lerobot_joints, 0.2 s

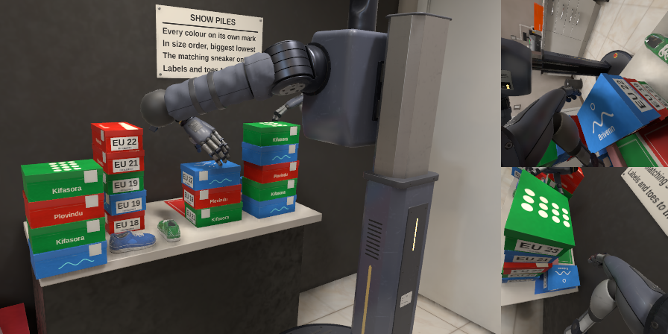R joints 75 64 -76 115 80 -55 -3, 515 -208 299, 10 -5 -99, 61 79 2, 96, tips 15 -25 115, 21 119 116, 4 120 117, -12 120 113, -28 116 93. L joints 62 45 -67 83 114 -100 -154, 476 189 222, 10 -56 -82, 99 3 10, 96, tips 15 25 116, 22 -119 117, 4 -119 117, -13 -120 114, -28 -116 93. Torso joints 655. Base. Camera -664 855 508, 78 -57 -23, -58 -81 4
{"right_j1.pos": 74.5, "right_j2.pos": 64.0, "right_j3.pos": -75.6, "right_j4.pos": 114.6, "right_j5.pos": 79.9, "right_j6.pos": -54.6, "right_j7.pos": -3.5, "right_grip.pos": 100, "right_thumb_x.pos": 15.1, "right_thumb_y.pos": -25.5, "right_thumb_z.pos": 115.3, "right_index_x.pos": 20.9, "right_index_y.pos": 118.8, "right_index_z.pos": 116.1, "right_middle_x.pos": 3.9, "right_middle_y.pos": 119.7, "right_middle_z.pos": 117.0, "right_ring_x.pos": -12.2, "right_ring_y.pos": 120.1, "right_ring_z.pos": 113.1, "right_little_x.pos": -28.1, "right_little_y.pos": 116.1, "right_little_z.pos": 93.1, "left_j1.pos": 62.2, "left_j2.pos": 44.9, "left_j3.pos": -66.9, "left_j4.pos": 82.6, "left_j5.pos": 113.7, "left_j6.pos": -100.2, "left_j7.pos": -153.8, "left_grip.pos": 100, "left_thumb_x.pos": 14.6, "left_thumb_y.pos": 25.3, "left_thumb_z.pos": 115.8, "left_index_x.pos": 21.5, "left_index_y.pos": -118.7, "left_index_z.pos": 116.5, "left_middle_x.pos": 3.8, "left_middle_y.pos": -119.3, "left_middle_z.pos": 117.5, "left_ring_x.pos": -12.6, "left_ring_y.pos": -119.8, "left_ring_z.pos": 113.9, "left_little_x.pos": -28.3, "left_little_y.pos": -116.1, "left_little_z.pos": 93.2, "t1.pos": 655.2, "forward.pos": 0.0, "left.pos": 0.0, "turn_left.pos": 0.0}

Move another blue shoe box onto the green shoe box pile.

{"right_j1.pos": 82.0, "right_j2.pos": 65.4, "right_j3.pos": -74.3, "right_j4.pos": 118.5, "right_j5.pos": 79.9, "right_j6.pos": -63.9, "right_j7.pos": 9.2, "right_grip.pos": 100, "right_thumb_x.pos": 15.2, "right_thumb_y.pos": -25.2, "right_thumb_z.pos": 115.5, "right_index_x.pos": 20.9, "right_index_y.pos": 118.9, "right_index_z.pos": 115.9, "right_middle_x.pos": 3.9, "right_middle_y.pos": 119.7, "right_middle_z.pos": 117.0, "right_ring_x.pos": -12.1, "right_ring_y.pos": 120.1, "right_ring_z.pos": 113.1, "right_little_x.pos": -28.0, "right_little_y.pos": 116.6, "right_little_z.pos": 92.7, "left_j1.pos": 62.2, "left_j2.pos": 44.9, "left_j3.pos": -66.9, "left_j4.pos": 82.6, "left_j5.pos": 113.7, "left_j6.pos": -100.2, "left_j7.pos": -153.8, "left_grip.pos": 100, "left_thumb_x.pos": 14.7, "left_thumb_y.pos": 25.5, "left_thumb_z.pos": 115.7, "left_index_x.pos": 20.8, "left_index_y.pos": -118.3, "left_index_z.pos": 116.3, "left_middle_x.pos": 3.7, "left_middle_y.pos": -119.2, "left_middle_z.pos": 117.5, "left_ring_x.pos": -12.5, "left_ring_y.pos": -120.0, "left_ring_z.pos": 113.8, "left_little_x.pos": -28.3, "left_little_y.pos": -116.3, "left_little_z.pos": 93.2, "t1.pos": 655.3, "forward.pos": 0.0, "left.pos": 0.0, "turn_left.pos": 0.0}
